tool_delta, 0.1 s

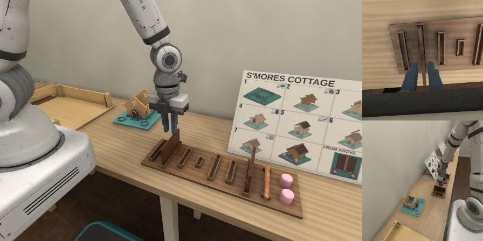R -39 325 481, 1 100 1, 92 -1 -40, 17. Camera 448, -1 52 85, 100 1 0

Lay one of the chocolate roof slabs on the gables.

R499499515500500501500
